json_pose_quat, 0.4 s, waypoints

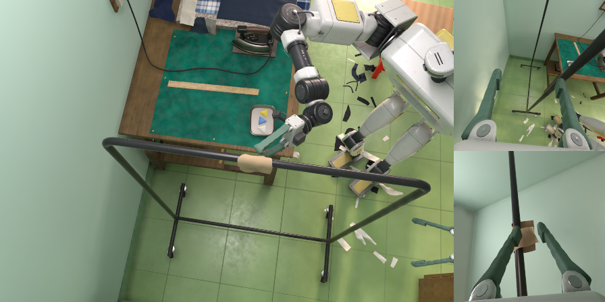R 783 -120 699, 97 3 23, 22 22 -95, 37. L 514 372 494, 59 -59 -55, -71 -70 0, 124. Camera 1053 158 1868, -16 -28 -95, -81 59 -4
{"right": {"position": [0.783, -0.120, 0.699], "rotation": [0.617, -0.398, 0.477, -0.483], "gripper": 0.037}, "left": {"position": [0.514, 0.372, 0.494], "rotation": [0.183, 0.812, -0.339, 0.438], "gripper": 0.124}}

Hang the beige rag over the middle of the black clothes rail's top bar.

{"right": {"position": [0.738, -0.165, 0.671], "gripper": 0.096}}
